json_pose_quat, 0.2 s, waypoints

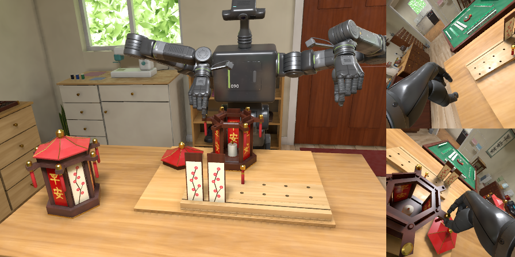R 419 -128 208, 6 -1 -100, 100 1 6, 7, tips 16 29 124, 16 60 126, 7 44 68, -10 41 60, -22 40 54. L 506 317 290, 6 -1 -100, -100 0 -6, 18, tips 15 -23 124, 15 -70 126, 6 -43 74, -10 -40 66, -22 -39 60. Base. Camera 1505 74 589, -91 -21 -37, -20 98 -6
{"right": {"position": [0.419, -0.128, 0.208], "rotation": [0.025, 0.705, 0.709, 0.018], "gripper": 0.007, "thumb": [0.016, 0.029, 0.124], "index": [0.016, 0.060, 0.126], "middle": [0.007, 0.044, 0.068], "ring": [-0.010, 0.041, 0.060], "little": [-0.022, 0.040, 0.054]}, "left": {"position": [0.506, 0.317, 0.290], "rotation": [0.019, -0.708, 0.706, -0.023], "gripper": 0.018, "thumb": [0.015, -0.023, 0.124], "index": [0.015, -0.070, 0.126], "middle": [0.006, -0.043, 0.074], "ring": [-0.010, -0.040, 0.066], "little": [-0.022, -0.039, 0.060]}, "base": [0.000, 0.000, 0.000]}

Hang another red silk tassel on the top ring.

{"right": {"position": [0.419, -0.129, 0.212], "rotation": [0.023, 0.708, 0.705, 0.021], "gripper": 0.015, "thumb": [0.016, 0.023, 0.124], "index": [0.015, 0.067, 0.126], "middle": [0.007, 0.044, 0.069], "ring": [-0.010, 0.041, 0.061], "little": [-0.021, 0.040, 0.054]}, "left": {"rotation": [0.021, -0.705, 0.709, -0.023], "thumb": [0.015, -0.024, 0.124], "middle": [0.006, -0.044, 0.074], "little": [-0.022, -0.040, 0.058]}}
